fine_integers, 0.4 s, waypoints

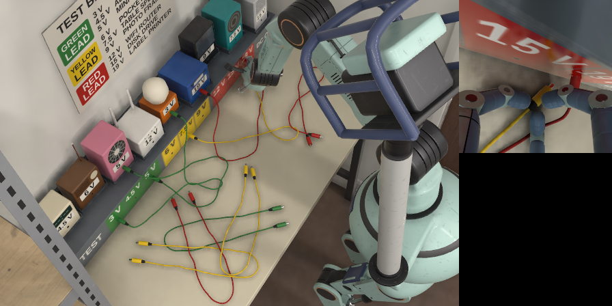R 554 -211 8, 46 -39 -80, -27 -92 30, 17, tips 0 -15 133, 14 8 133, -14 11 133. Base. Camera -164 806 1541, 34 -41 -84, -83 -55 -7
55404,-21142,808,26642,-2568,7354,1660,0,-1526,13268,1431,821,13255,-1354,1052,13274,0,0,0

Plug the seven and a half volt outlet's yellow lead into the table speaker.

55482,-21204,386,26612,-2537,7375,598,0,-886,13258,926,567,13250,-1345,789,13286,8,-9,-1
